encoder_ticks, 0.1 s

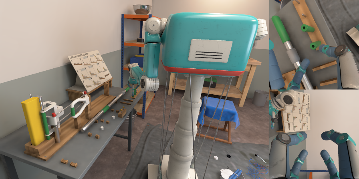R joints 73 34 -93 120 118 21 -3, 308 124 433, 3 100 -3, 71 0 70, 42, tips 0 -28 123, 28 0 123, 0 28 123, -28 0 123. L joints -17 -3 20 117 14 -78 67, 311 399 107, 42 1 -91, 2 -100 0, 30, tips 0 22 123, 96 0 108, 0 -22 123, -92 0 112. Torso joints 623. Base. Camera -920 295 584, 93 7 -37, 9 -99 4
2882,2430,993,3410,3392,2284,2017,42,0,-28,123,28,0,123,0,28,123,-28,0,123,1851,2018,2280,3382,2210,1164,2808,30,0,22,123,96,0,108,0,-22,123,-92,0,112,623,0,0,2048

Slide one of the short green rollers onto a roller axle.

2883,2430,992,3410,3392,2284,2017,42,0,-27,123,27,0,123,0,27,123,-28,0,123,1871,2020,2280,3312,2205,1216,2799,32,0,22,123,96,0,109,0,-23,123,-96,0,108,623,0,0,2048
